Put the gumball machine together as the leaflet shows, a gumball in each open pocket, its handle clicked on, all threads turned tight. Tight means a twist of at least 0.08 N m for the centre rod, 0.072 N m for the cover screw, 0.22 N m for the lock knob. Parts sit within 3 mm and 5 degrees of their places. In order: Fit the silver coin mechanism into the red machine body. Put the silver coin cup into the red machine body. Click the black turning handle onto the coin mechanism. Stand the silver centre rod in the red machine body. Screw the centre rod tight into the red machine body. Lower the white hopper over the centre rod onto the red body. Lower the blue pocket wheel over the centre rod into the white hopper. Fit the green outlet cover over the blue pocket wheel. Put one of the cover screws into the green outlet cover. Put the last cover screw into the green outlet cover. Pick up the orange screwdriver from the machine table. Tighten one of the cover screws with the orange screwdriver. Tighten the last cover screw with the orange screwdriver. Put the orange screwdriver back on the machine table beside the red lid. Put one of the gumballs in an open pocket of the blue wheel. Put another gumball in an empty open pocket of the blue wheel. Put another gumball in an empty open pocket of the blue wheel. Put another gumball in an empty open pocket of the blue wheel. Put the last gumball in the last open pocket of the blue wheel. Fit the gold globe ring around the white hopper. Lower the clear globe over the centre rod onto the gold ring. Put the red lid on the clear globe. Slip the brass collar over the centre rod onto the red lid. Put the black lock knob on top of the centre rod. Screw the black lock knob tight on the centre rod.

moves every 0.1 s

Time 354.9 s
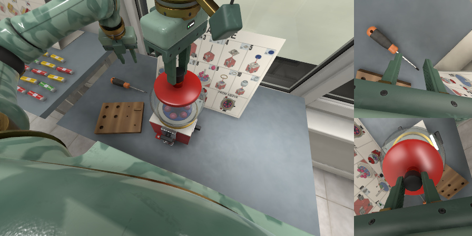C563 R503548303500600501437501423031e568482269 L453580360496598521599500515040e395541310 E521563

R501501498499554501500e501502501
R501501498499554501500e501501501
R501501498499553501500e501501501
R500501497499553500500e500500500
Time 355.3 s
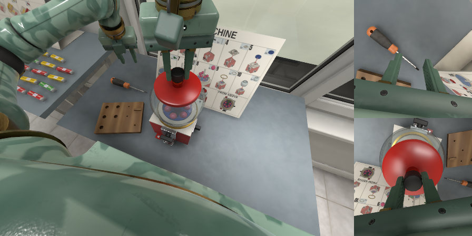C563 R504548303500600501400500499031e567482269 L453579360496598521599500515040e395541310 E521563

R500501497499553501500e500500500
R500501497499550501511e500500500
R500501497499537501500
R500500499499521501500e500501501
